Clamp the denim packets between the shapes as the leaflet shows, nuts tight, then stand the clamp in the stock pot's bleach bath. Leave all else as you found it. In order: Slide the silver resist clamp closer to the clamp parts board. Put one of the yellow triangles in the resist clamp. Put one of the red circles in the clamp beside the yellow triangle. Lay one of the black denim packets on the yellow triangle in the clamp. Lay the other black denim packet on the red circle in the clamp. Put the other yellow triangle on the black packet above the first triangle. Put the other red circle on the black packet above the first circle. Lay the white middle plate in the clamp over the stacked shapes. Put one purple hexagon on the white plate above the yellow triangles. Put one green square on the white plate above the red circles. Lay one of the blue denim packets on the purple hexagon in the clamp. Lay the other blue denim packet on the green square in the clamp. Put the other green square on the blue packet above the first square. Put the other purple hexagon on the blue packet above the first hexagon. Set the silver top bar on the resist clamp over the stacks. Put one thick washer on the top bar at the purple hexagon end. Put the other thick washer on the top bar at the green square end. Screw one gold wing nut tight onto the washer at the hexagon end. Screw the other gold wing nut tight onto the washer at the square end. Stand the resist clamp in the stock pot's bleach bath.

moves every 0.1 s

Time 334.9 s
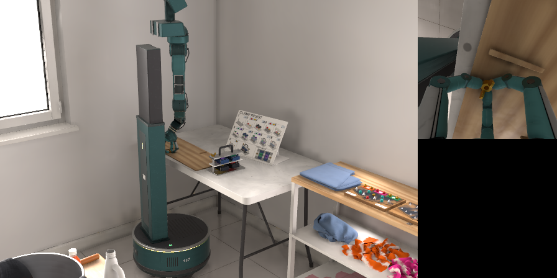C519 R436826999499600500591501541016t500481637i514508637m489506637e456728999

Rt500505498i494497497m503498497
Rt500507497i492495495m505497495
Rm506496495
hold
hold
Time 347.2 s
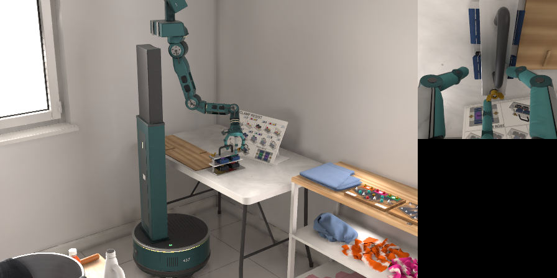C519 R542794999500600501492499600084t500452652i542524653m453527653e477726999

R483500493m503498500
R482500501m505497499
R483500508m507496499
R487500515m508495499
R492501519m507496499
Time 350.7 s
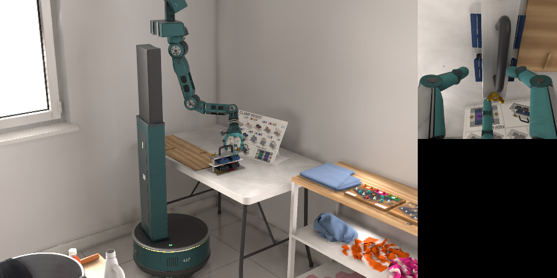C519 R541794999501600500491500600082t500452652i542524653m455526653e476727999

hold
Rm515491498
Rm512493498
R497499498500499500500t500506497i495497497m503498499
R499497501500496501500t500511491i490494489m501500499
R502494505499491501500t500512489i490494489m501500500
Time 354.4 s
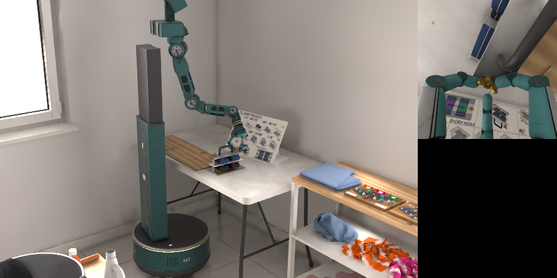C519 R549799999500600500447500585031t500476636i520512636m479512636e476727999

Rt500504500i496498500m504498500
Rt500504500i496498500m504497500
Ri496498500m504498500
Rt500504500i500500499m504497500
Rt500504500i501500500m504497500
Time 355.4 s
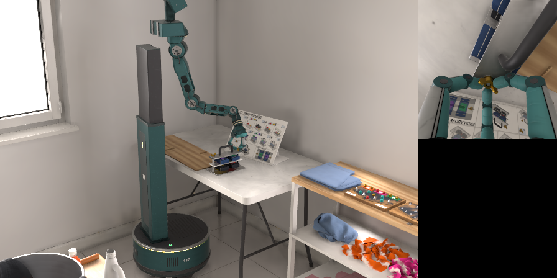C519 R550799999500600500447500585015t500483637i518510637m492505637e476727999

Rt500501499m502499499
Rt500506497i493496496m505497495
Rt500511493i486492490m511494489
R499500500500501500500t500513491i483490487m514492486
R500500500500505500500t500512492i485491489m513492488
R500500500500510500500
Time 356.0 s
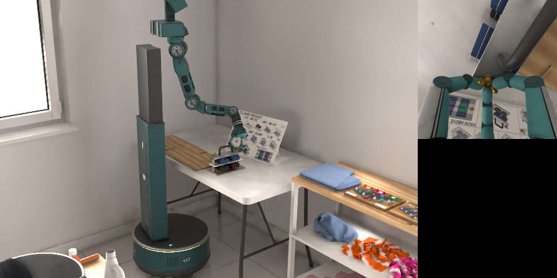C519 R550800999500600500450500586011t500484636i516509636m494504636e477726999

R500500500500515500500t500513491i483490487m515491486
R500501499500518500500t500514490i482490486m515491485
R500501499500519500500
R500500499500520500500
R500500499500520501500
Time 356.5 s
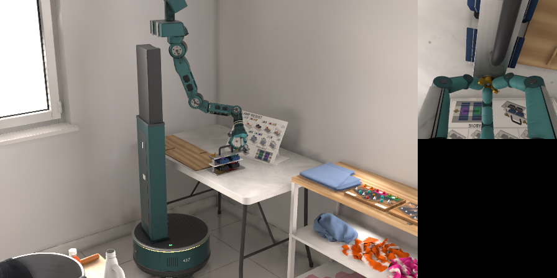C519 R550799999501600499479501598011t500485636i517510636m494504636e482725999

R500501499500520501500
R500501500500520500500
R500500500500520500500
R500500500501520500500
R499500500501521500500
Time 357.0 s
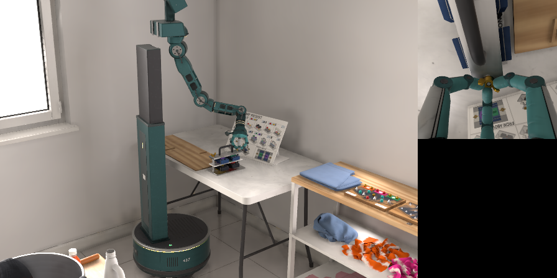C519 R551800999500600500514500599011t500485636i518510637m495503635e491721999

R499500500500521499500
R499500500500521500500i481488485m514492487
R499500500500521500500
R499500500500520500500
R499500501500518499500
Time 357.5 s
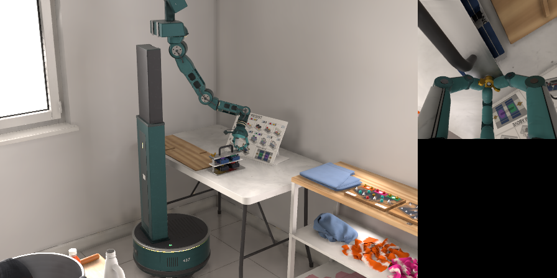C519 R551800999499600500545501589011t500486636i518511637m495503635e498717999

R499500501500517499500
R499500501500515499500
R499500501500513500500i480488484m513493488
R499500502501509500500
hold
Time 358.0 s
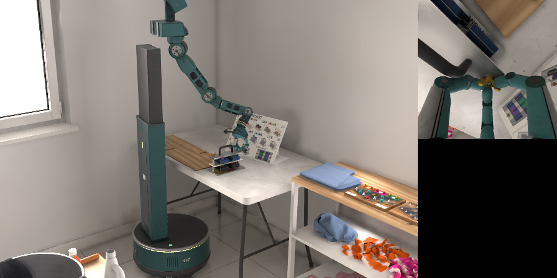C519 R550800999500600500566500576011t500486636i519511637m495503635e503714999

hold
Ri480488484m513494489
R500500501500500500500
hold
Ri480487483m513494489
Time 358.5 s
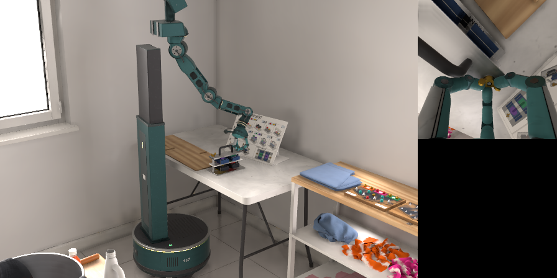C519 R551800999499600500564500576010t500486636i519511637m496503635e503714999

Ri480487483m513494489
R500500500500500500500i480487483m513495490
Ri480487483m513495490
Ri480487483m513495490
Ri480487483m512495490
Rt500509493i485490489m509496493
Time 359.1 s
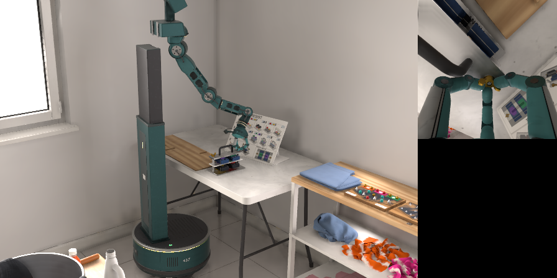C519 R551800999499600500564500577010t500486636i519511637m496503635e503714999

R500500502500499499500t500503498i495497497m503499498
R499500503500497499500t500499500i500500501m499500500
R499500503500496500500t500498500i501501500m499501500
R500500503500495500500t500497500i502501500m498501500
R500501502500495500500t500497500i502501500m497501500
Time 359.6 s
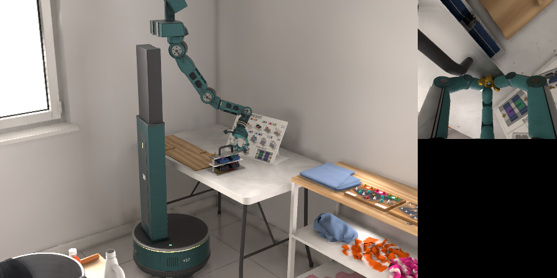C519 R551800999500600500559500581013t500484636i520512637m495503635e501716999

R499500502500495500500t500493500i505503499m492504500
R499500501500496500500t500489500i507504499m485508501
R499498500500497500500t500489500i504503499
R498491500t500491501i501500500
R498484500t500495501i498499500
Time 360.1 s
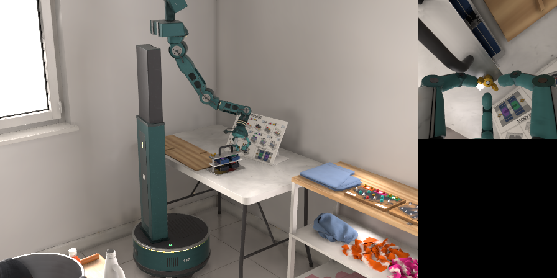C519 R551798999500600500553500585037t500472636i526515636m480511636e498717999

R499485500499502500500i496498500
R499491499500504500500t500503500m499501501
R498496499500508500500t500505500
R498498499500512500500
R498499499500515500500
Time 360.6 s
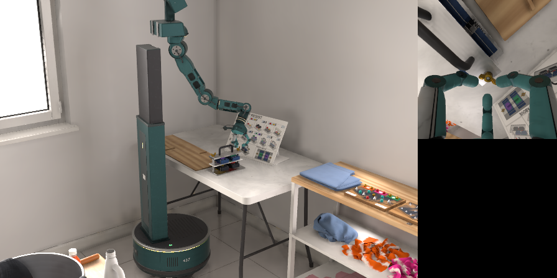C519 R549793999500600500562500578034t500474637i522513636m479512637e497718999

R498500499500517500500
R497500500500518500500
R495500501501519501500
R492501502501520501500
R491502503500520501500
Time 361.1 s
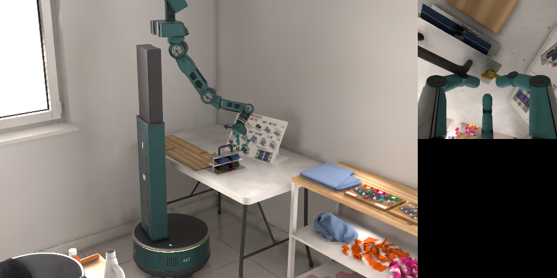C519 R550793999501600500584500554032t500476636i522513636m479512637e501715999

R489503504500519501500
R490504504501519502500
R491505503501518504500t500496502
R492506503501516505500
R493505503501512504500t500494503
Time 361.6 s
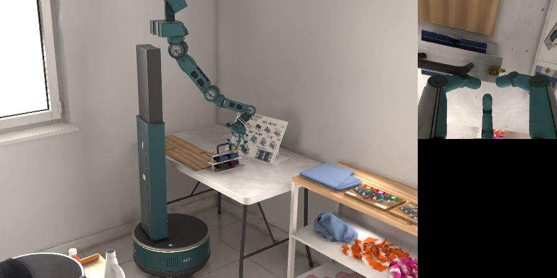C519 R547793999495600500597505525031t500478635i522513636m479512637e508710999

R494504503501508502500t500494503
R495503504501505500500t500494503
Rt500494503
hold
Rt500494502
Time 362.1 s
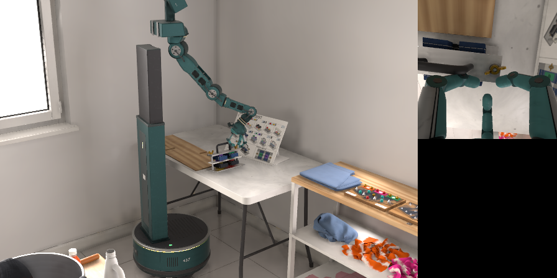C519 R547793999493600501598507518033t500476636i522513636m479512637e510708999

R496503503
hold
R497503501
R498503500499500499500
R498503499
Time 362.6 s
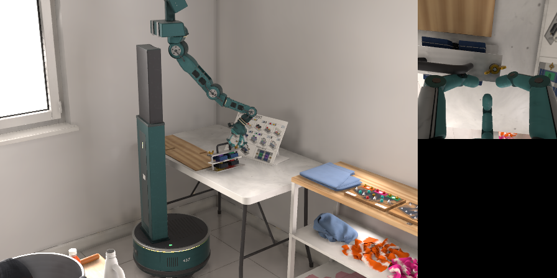C519 R547793999493600501598507518034t500475637i522513636m479512637e510708999

R499504499499501499500
R499504498498501498500
R499504498
R499504498498501498500
R499505498498501498500t500497501
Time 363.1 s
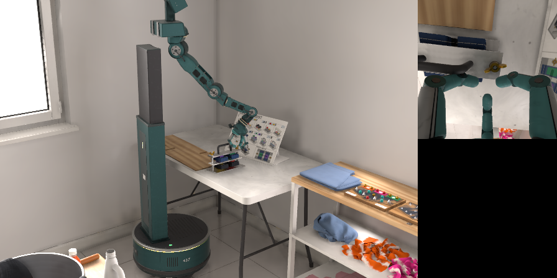C519 R549794999495600498598505518034t500474637i522513636m479512637e512706999

R498505498498500498500
R498505499
R498505500499501499500
R498505500499501499500t500497502
R498505500498501498500
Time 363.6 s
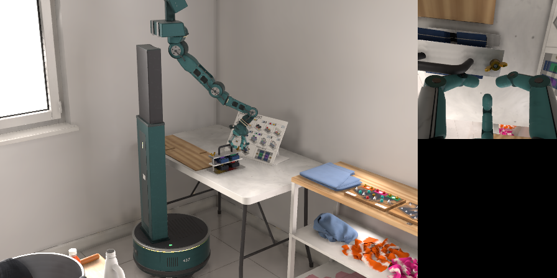C519 R551794999497600495598504519034t500475636i522513636m479512637e514704999

R497505501
R497505502
R497505502t500497501
R497504501499501499500
R498503500
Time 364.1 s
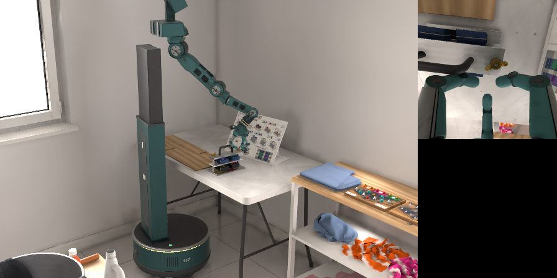C519 R551795999498600494598504518033t500475637i522513636m479512637e515702999

R499502499499501498500
R500500498
R502497497
R503494496t500500499
R503490496t500502499
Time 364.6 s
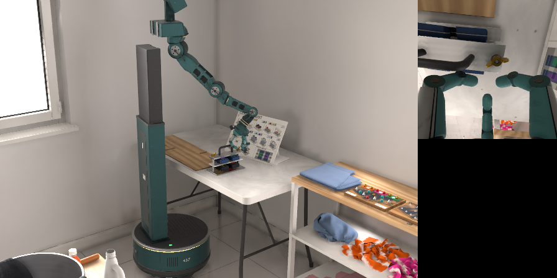C519 R552793999499600493598502518035t500472638i522513636m479512637e514704999

R502488498t500503499
R501488499
R500490500501500501500
hold
hold
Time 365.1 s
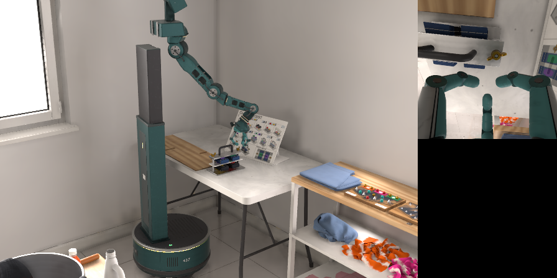C519 R552788999498600494598503517033t500475637i522513636m479512637e512706999

hold
R500500500
hold
hold
R499500501500497500500
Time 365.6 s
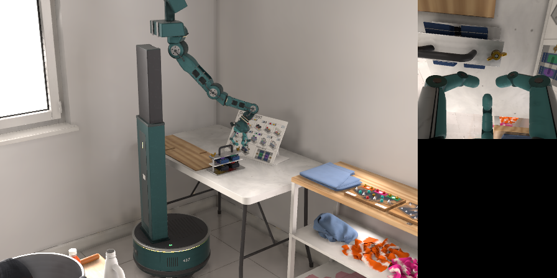C519 R552788999498600494598503517033t500475637i522513636m479512637e511706999

R499501501500494500500
R499501502500490501500
R499501503501486501500
R498502503501483501500
R498502503500482501500
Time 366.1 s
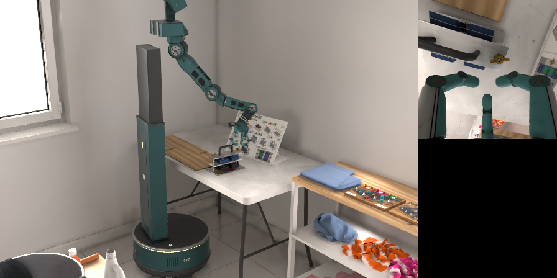C519 R552789999498600495592504538033t500475637i522513636m479512637e508709999

R497501504500482501500
R498501504501482500500
R498502503501482501500
R498502503501482501500
R498502503500482500500
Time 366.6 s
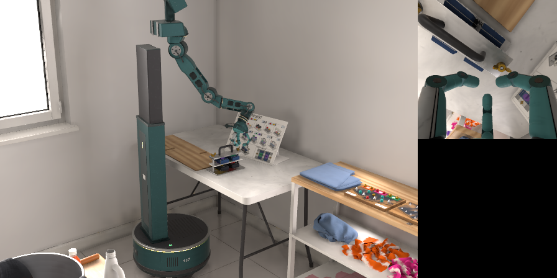C519 R551789999498600495574504567033t500475637i522513636m479512637e502715999

R498502504500482500500
R498502504501482501500
R498501503501482501500
R498502503501482501500
R498502503500482500500
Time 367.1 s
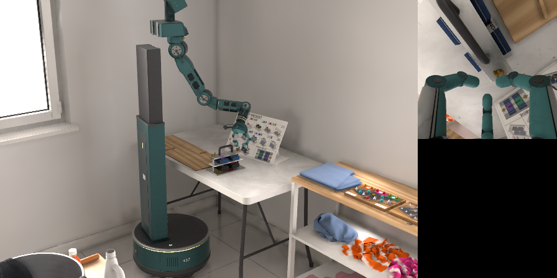C519 R549790999498600496547504588033t500475637i522513636m479512637e495719999

R498502503500483500500
R497502504501483500500
R498501504501482500500
R498502503501482500500
R498502503500482500500
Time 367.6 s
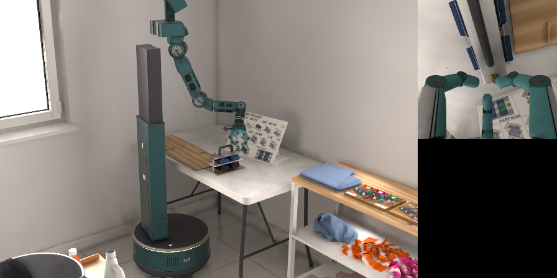C519 R548791999499600497516503599033t500475637i522513636m479512637e487723999

R498502504500482500500
R498501504501482500500
R498502503501482500500
R498502503501482500500
R498502503501482500500
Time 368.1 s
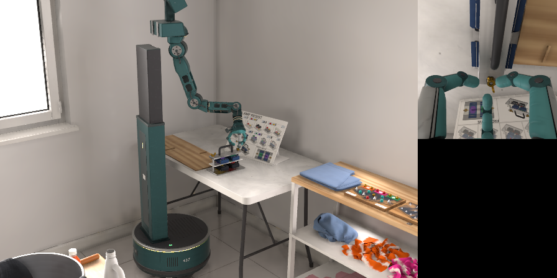C519 R547792999499600498482502598033t500475637i522513636m479512637e479726999

R498501503500482500500
R498501503500482500500
R498502504501482500500
R498502503501483500500
R498502503501484500500
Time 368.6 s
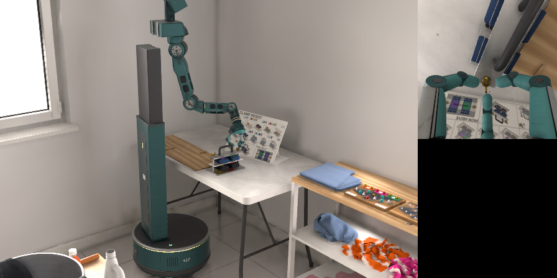C519 R546793999500600499450501587033t500475637i522513636m479512637e473727999

R498501503501485500500
R498501502500489500500
R499501501500493500500
R500500501500496499500
R500500500
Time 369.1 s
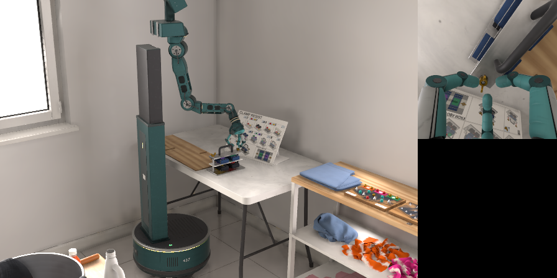C519 R546794999500600499435501576033t500475637i522513636m479512637e469728999

hold
hold
R501506500501499501500
R501511500501498501500
R500513500
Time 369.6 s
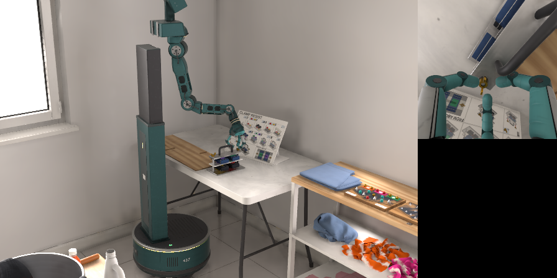C519 R546796999499600500434499575033t500475637i522513636m479512637e470728999

R500512500
R500507500
hold
R500500500
hold
Rt500502500i498499500m503498500
Rt500504500i496498500m505497500
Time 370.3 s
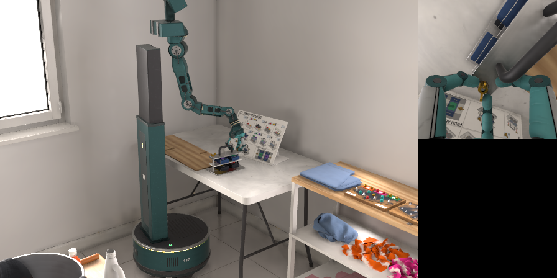C519 R546799999499600500434500575033t500476637i522513636m479512637e471728999

Rt500504500
Rt500504500i496498500m505497500
Rt500504500i496498500m505497500
Ri496498500m505497500
Rt500499499i496498500m500500499
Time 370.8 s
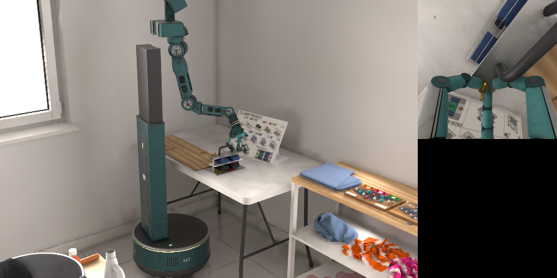C519 R546799999500600500434500575020t500481637i516509636m485509638e471728999

Rt500498499i496498500
Ri496498500
Ri496498500
Ri496498500
Ri496498500
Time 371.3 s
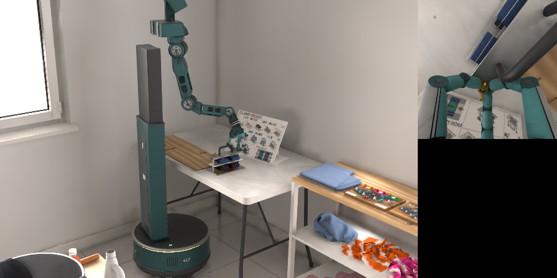C519 R546799999499600500434500575018t500479636i511506636m484509637e471728999

Ri496498500
Ri496497500
Ri496497500
Rt500503499i497498498m504498498
Rt500509496i492495492m511494493
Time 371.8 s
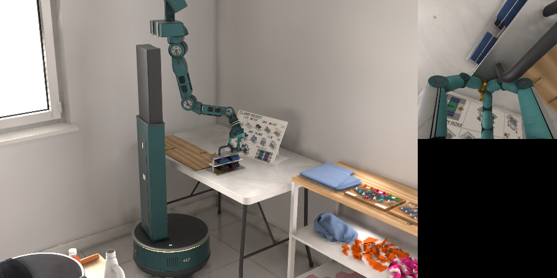C519 R546799999499600500434500575014t500480636i506503637m484509636e471728999

Rt500513492i486492485m516490487
R500500500500501500500t500509495i489494490m513492490
R500501500500505500500i490494491
R500501500500511500500
R500501501500516500500t500510494i489494490m515492489
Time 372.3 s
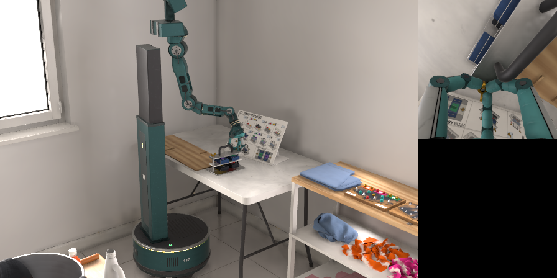C519 R546799999500600500440500580011t500481636i505503635m485509636e471728999

R500501501500519500500t500512492i487493488m516491487
R500501502500520500500t500513491i486492487m517490486
R500501502500520501500
R500500501500520501500i487493488
R500500501500520500500t500515490m515491487
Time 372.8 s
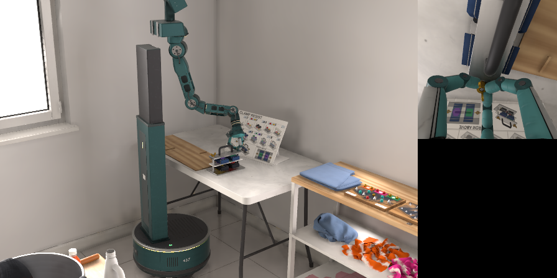C519 R546800999499600500469500595011t500479636i504502635m487507635e477726999

R500500500500521500500
R499500500500521500500
R499500500500516500500
R499500499500511500500i488493489m514491488
R498500499501509500500
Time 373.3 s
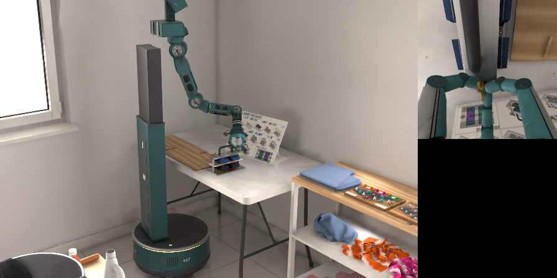C519 R546800999499600500495500600011t500478636i504502635m488507635e482725999

R498500499501508500500
R498500499500508500500t500518489i489492489m513491488
R498500499500508500500i489492489m512491488
R498500499500508500500i489492490m512491488
R498500499500509500500i489491490m512491488
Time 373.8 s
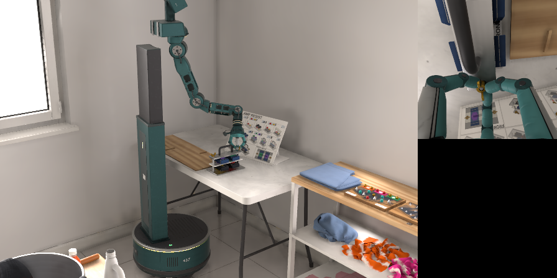C519 R546800999500600500502500600011t500477636i504502635m488507636e483724999

R498500499501509500500i490491490m512491488
R497501499501508500500i490491490m512491488
R497501499500508500500t500518488i490491490m512491488
R497501499500509500500i490491490m512490488
R497500499501511500500i491490490m512490488
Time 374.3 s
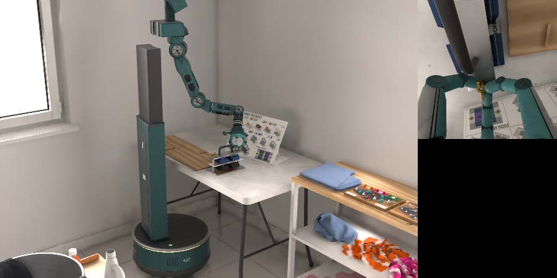C519 R547800999500600500511500599011t500477636i504502635m488507636e485724999

R497500499501511500500i491490490m511490488
R497501499500509500500i491490491m511490488
Ri491490491m511490488
Ri491490491m511490488
Ri492490491m510490488
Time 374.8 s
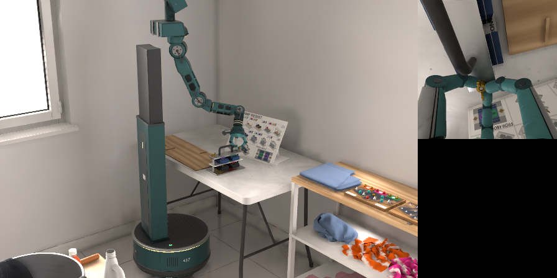C519 R547800999500600500517501599011t500477637i504502635m489507636e487723999

R500500500500500500500t500519487i492490491m510490488
Ri492489491m510490488
Ri492489492m510490489
Ri492489492m510490489
Ri492489492m510490489
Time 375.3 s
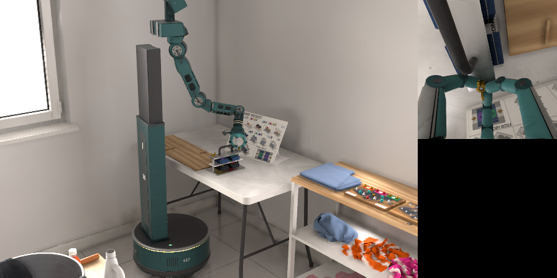C519 R547800999500600499514501599011t500477636i504502635m489506635e486723999

R499500500501502500500t500511494i495494496m506494495
R499500500501498499500t500501500i499499500m501499500
R499500500501496499500t500499500i501500500m499500500
R499500500501496500500t500498500i502501500m498501500
R499501500500495500500t500498499m497501499
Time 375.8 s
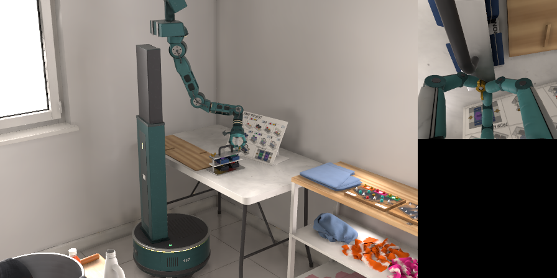C519 R547799999500600501508499600013t500475637i505503635m488507636e485724999

R500501499500495500500t500498499i503502500m497502499
R500500499500496500500t500493501i511506501m490506500
R501499499500497500500t500494500i515509501m489506501
R501496500500498500500t500499500m489506501
R501491500t500504500m494504501
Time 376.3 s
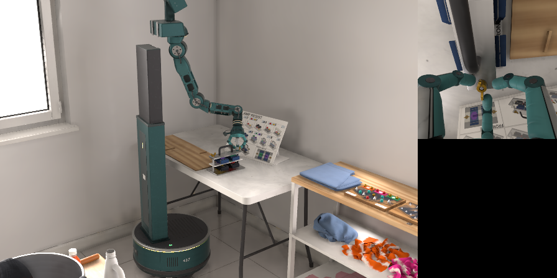C519 R547799999500600501500499600035t500469636i518510636m478513636e483724999

R500487500t500506500m499500501
R499485500m502499501
R499488500
Rt500501500m502499500
R500499500
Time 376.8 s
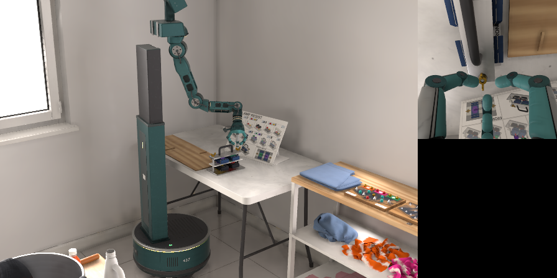C519 R547793999500600501500499600034t500475637i521512636m477513637e482725999

hold
hold
Rt500499501i502501502m499500501
Rt500488510i511507511m490506510
Rt500466517i530517518m471517517
Rt500451515i540523515m461523515
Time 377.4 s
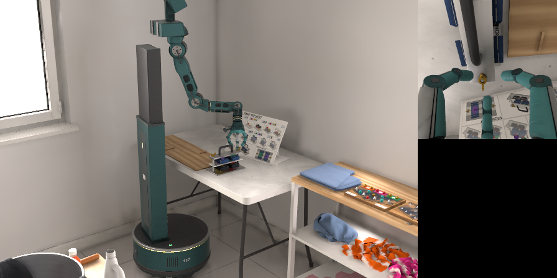C519 R547793999500600501500499600075t500454651i539523651m461523651e482725999

Rt500458506i537521506m463521506
Rt500473499m478513500
Rt500487498i514508498m486508498
hold
hold
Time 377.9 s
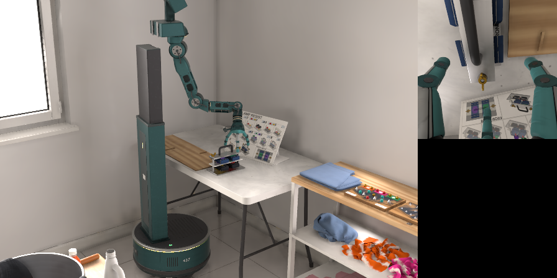C519 R547793999500600501500499600148t500416653i573542653m428542653e482725999

hold
R497496498500497500500t500510500i496497500m505497500
R494493495500493499500t500513500i491495500m510494500
R489489492500489499500i490494500m510494500
R485487489500487500500t500508499i491495499m509495499
